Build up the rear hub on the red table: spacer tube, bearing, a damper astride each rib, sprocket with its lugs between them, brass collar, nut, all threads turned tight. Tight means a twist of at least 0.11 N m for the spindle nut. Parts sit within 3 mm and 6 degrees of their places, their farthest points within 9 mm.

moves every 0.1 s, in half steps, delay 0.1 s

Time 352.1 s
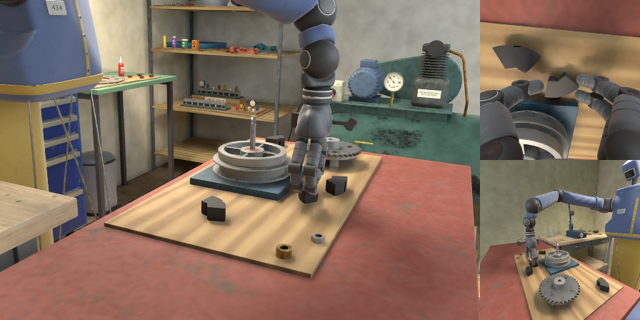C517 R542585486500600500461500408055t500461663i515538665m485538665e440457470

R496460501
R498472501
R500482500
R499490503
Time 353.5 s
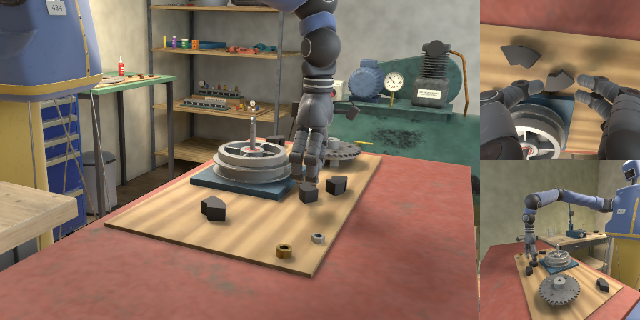C517 R541579485500600500462500408055t500461663i515538665m485538665e439453470

hold
hold
R500514506
R499532509
R498538507
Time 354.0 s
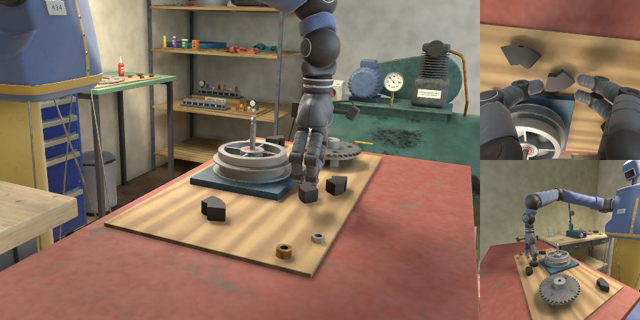C517 R542580485500600500462500408055t500461663i515538665m485538665e439454470

R497530503
R497516503
R497506503
R499500503
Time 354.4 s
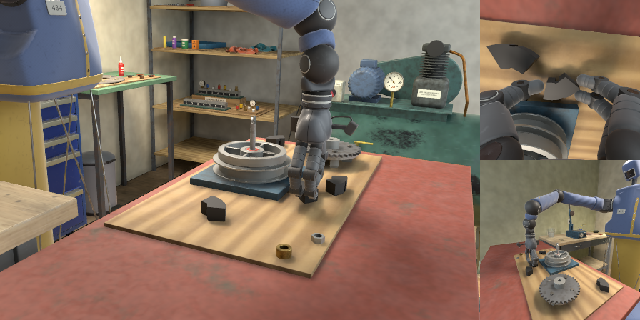C517 R541587485500600500462500408055t500461663i515538665m485538665e440458470

hold
R499498503
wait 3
Rt500505495i500495495m500495495
hold
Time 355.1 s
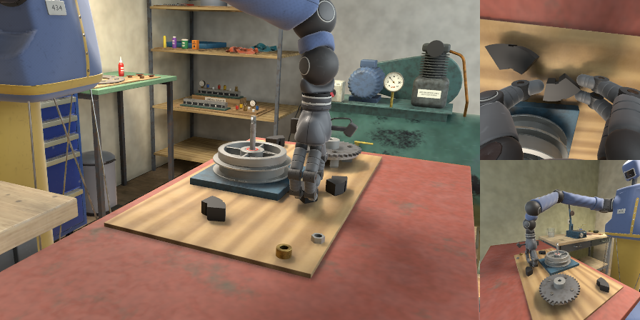C517 R542588486500600500462500408055t500461663i515538665m485538665e441459470

Ri500496496m500495496
Rt500499502i500497499m500501500
Rt500496505i500495500
Rt500497504i500495500
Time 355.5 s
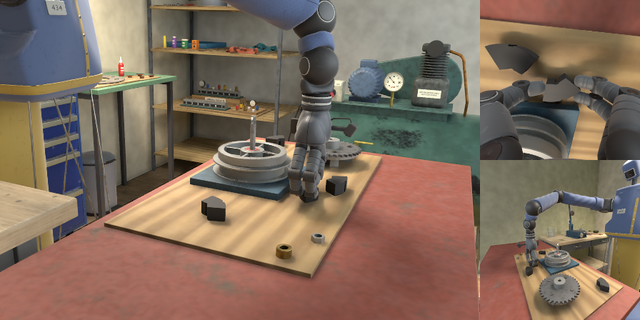C517 R542588485500600500462500408047t500464659i515532660m485534661e441459470

Ri500495500
Ri500494499
hold
Rt500504496i500499499m500499499
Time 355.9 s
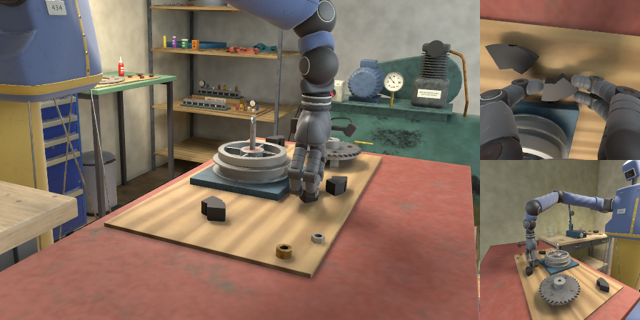C517 R542588486500600500462500408048t500461663i515527660m485535661e440459470

Rt500507495i500499499m500497499
Rt500509495i500498498m500496499
Rt500506498i500496498
Rt500505498i500494498m500497498
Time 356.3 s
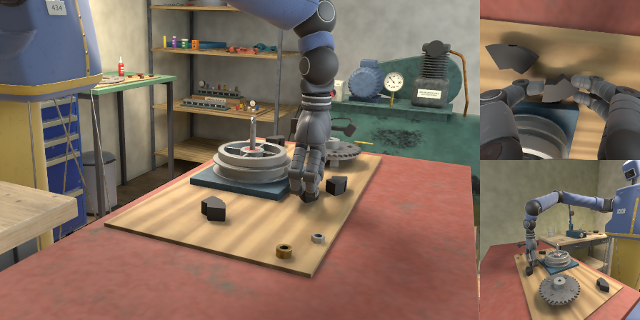C517 R542588486500600500462500408044t500464660i515528660m485533660e441459470

Rt500504498
hold
hold
R499476503500502500500
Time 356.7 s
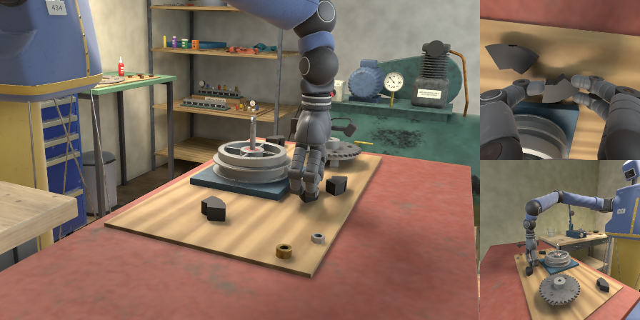C517 R542588486500600500462500408043t500464659i515527660m485533660e441459470

R499450503500504500500
R499420503500508500500
R495400504500510500500
R484392514500512500500
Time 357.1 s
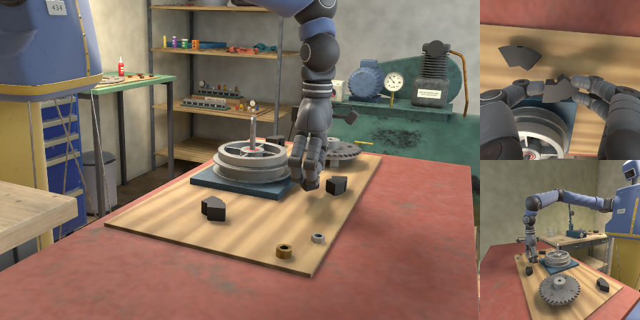C517 R542582486500600500460500408043t500464659i515527660m485533659e439454470

R472396527500514500500
R452412543499516503500e473452489
R435430555501516502500e465460481
R426446565501516502500
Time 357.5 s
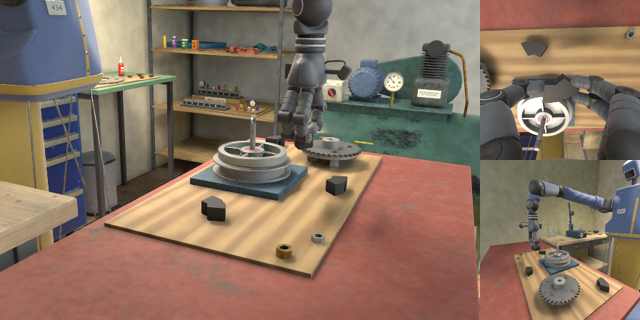C517 R536558490501600500450500413043t500464659i515527660m485533659e432442466

R421456569501516502500
R417462572501514502500e466458487
R417468572501514502500t500504499i500494497m500497499e467456491
R417474572501516502500e473474489
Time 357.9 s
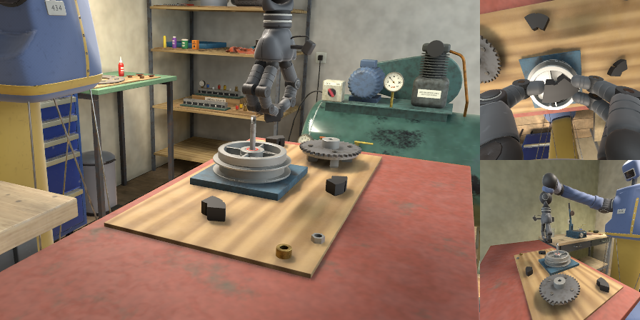C517 R519549504501600499440500420043t500464659i515527660m485533659e422434461

R421492569501516504500e479498484
R437522555503516503500e493518486
R456552537503514503500
R477572519501512502500
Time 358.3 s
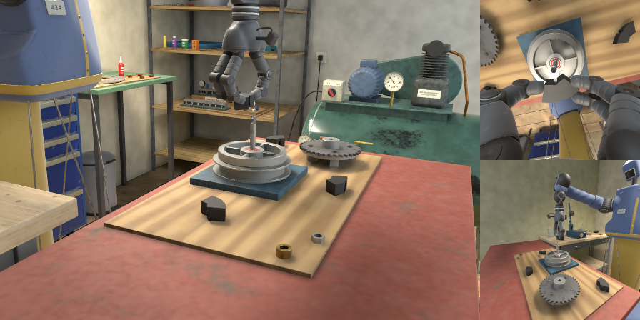C517 R505546516501600499433500426043t500464659i515527659m485532659e417431458

R493576509501510502500
R498560505
R497542503500502500500
R497522503
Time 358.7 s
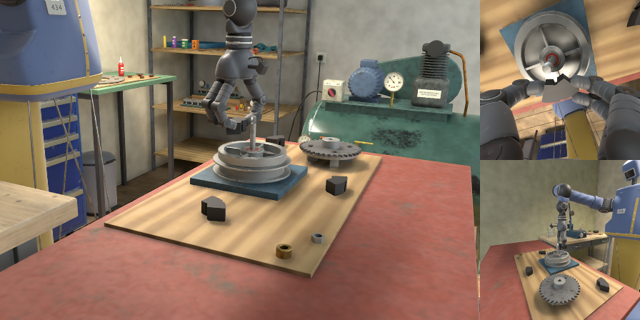C517 R501561519500600500427500432043t500464660i515527659m485532659e421440457

R497508503
hold
hold
hold
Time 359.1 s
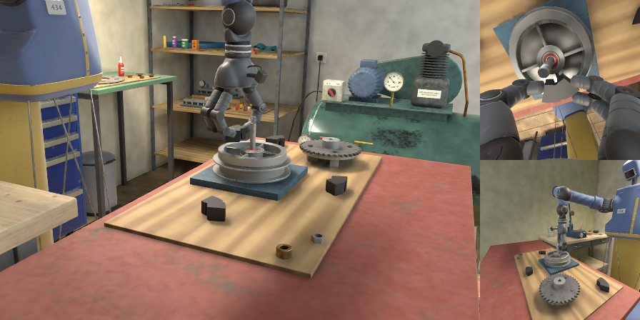C517 R501566519500600500426500433043t500464660i515527659m485532659e421442456

hold
R500506500
R500514500
R498516501e502508499
R498510501
R499506503
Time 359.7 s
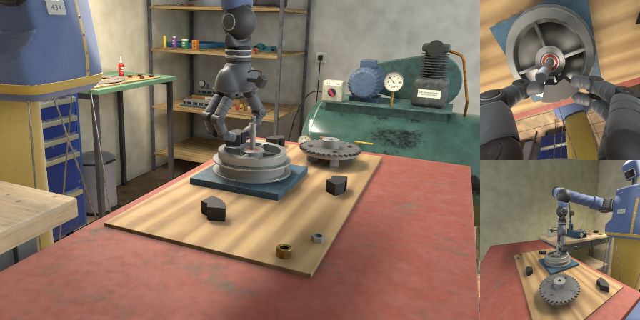C517 R501568519500600500426500432043t500464660i515527659m485532659e422443456

R499508503
R499508503
R499508503
R499504503
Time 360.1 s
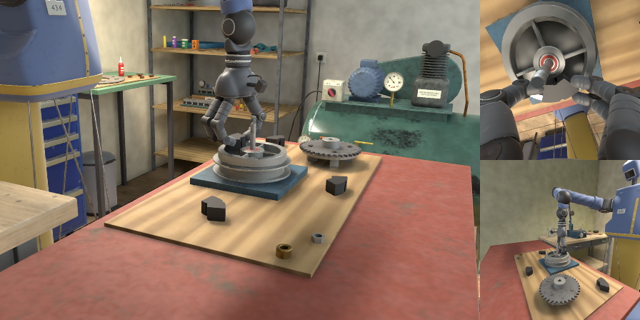C517 R501571519500600500426500432043t500464660i515527659m485532659e422444457

R499504503
hold
hold
hold
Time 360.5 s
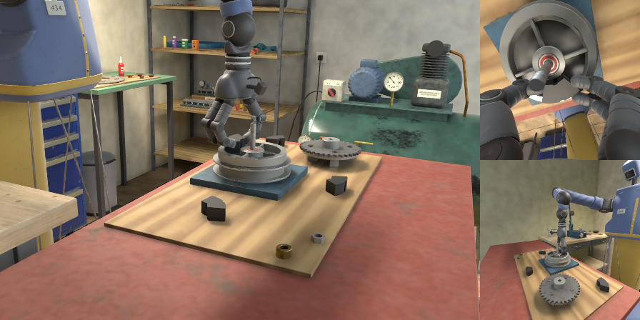C517 R501572519500600500426500432043t500464659i515526659m485532659e422445457

Rt500502500i500497499m500499500
Rt500499500i500499500m500499500
R499492503t500498502i500501500m500501500
R499476503t500499502i500501500m500501501
R499462504500498500500
R501458508500496500500m500501500
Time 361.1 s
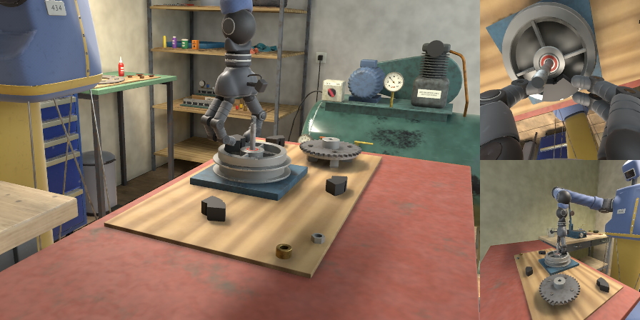C517 R501571519500600500426500432046t500462661i515528659m485533659e422444456

R504468518500490500500t500501499i500506500
R510484528500482500500t500502497m500501500
R515494535500476500500
R515498535500476500500i500503501
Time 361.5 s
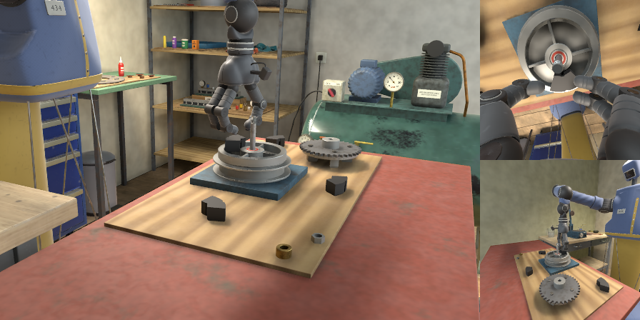C517 R503565523500600500433500425047t500464660i515532659m485534659e423441458

R510504528500480500500e522496520
R505514520500486500500
R501520510
R499524504
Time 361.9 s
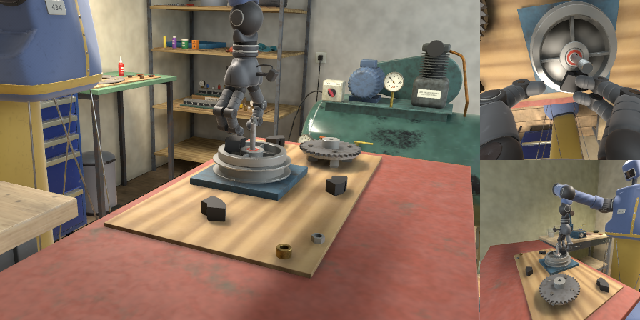C517 R505567528500600500444500417047t500464658i515534660m485534659e427439463

R499524503
R499524503m500501501
R499526503
R499526503m500501502
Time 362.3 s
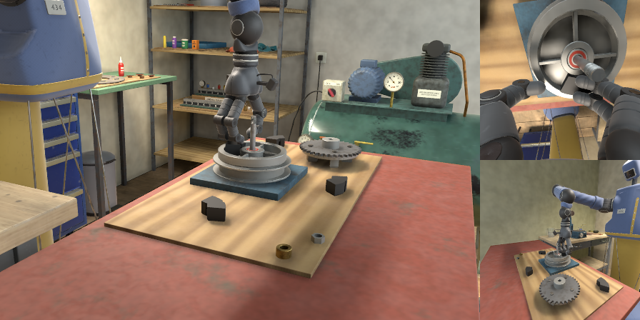C517 R505572528499600500444500417047t500464658i515534659m485534659e429443463

R499526503m500501502
R499526503i500501503m500502503
R499526503m500502504
Ri500502505m500503505
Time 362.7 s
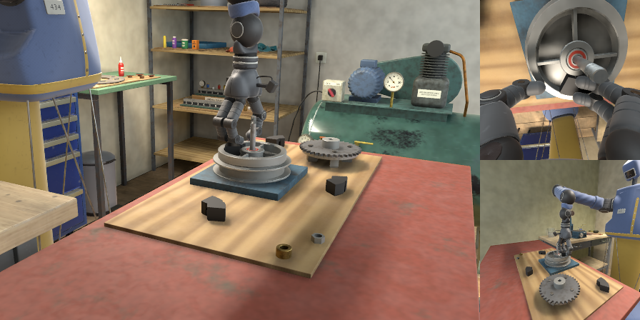C517 R505573528499600499444498417047t500464658i515534657m485533657e430444464

Ri500502506m500503506
hold
Ri500502507m500504507
R499514504t500497505i500504511m500506511
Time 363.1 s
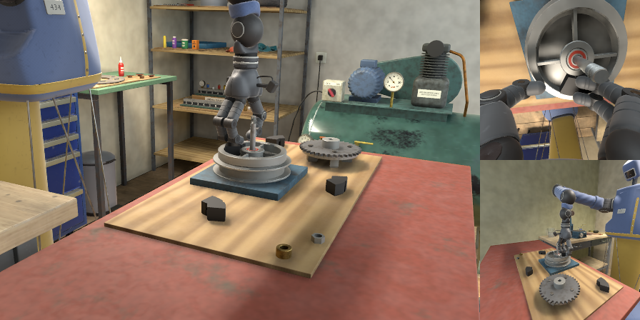C517 R505573528499600498444498417047t500464658i515534657m485533657e431443464

R499496504i500505512m500507512
R499468503503496497500i500508512m500510512
R498434501503492497500t500499501m500510508e472466487
R499402498503490497500i500504502m500504502e463448486
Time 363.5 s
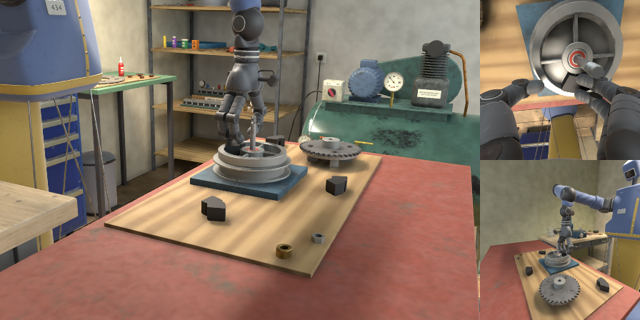C517 R505568528499600498445498416057t500461663i515540670m485541670e430442464

R502388499502488493500i500497496m500497496e466442493
R516408492498486488500i500496494m500495494
R539442480493486479500m500496495
R557478469491486474500
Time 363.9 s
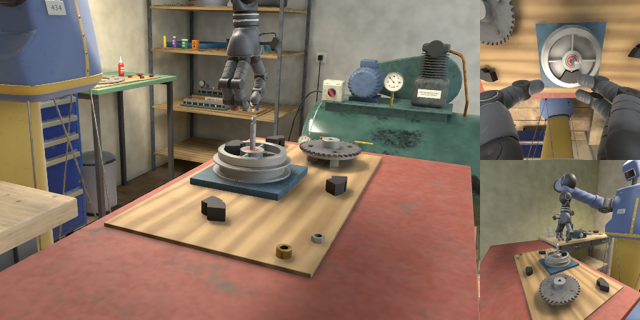C517 R508548526507600498453502412055t500461663i515538666m485539666e423430463

R564502464490488467500
R571520460489488468500
R576530456488488472500e502532487
R583538453492486484500e517532500
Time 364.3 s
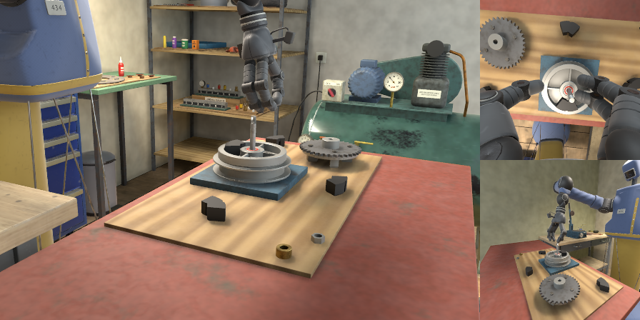C517 R523549517528596493463504407054t500461663i515538665m485537665e420431459

R587542452495486498500
R585546453498488513500
R582548456502490525500
R576546458504490530500
